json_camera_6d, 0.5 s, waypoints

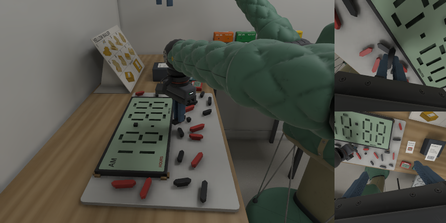R -12 -396 772, 3 87 50, -33 -46 82, 110. L 39 17 720, 3 87 50, -61 -38 70, 13. Camera 450, -3 -87 -50
{"right": {"position": [-0.012, -0.396, 0.772], "rotation": [-0.943, 0.190, -0.275, -0.333, -0.462, 0.822], "gripper": 0.110}, "left": {"position": [0.039, 0.017, 0.720], "rotation": [-0.793, 0.325, -0.516, -0.609, -0.379, 0.697], "gripper": 0.013}}

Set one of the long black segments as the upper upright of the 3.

{"right": {"position": [-0.012, -0.396, 0.773], "rotation": [-0.943, 0.190, -0.274, -0.333, -0.461, 0.823], "gripper": 0.110}, "left": {"position": [-0.076, -0.022, 0.798], "rotation": [-0.993, 0.083, -0.086, -0.116, -0.491, 0.863], "gripper": 0.000}}
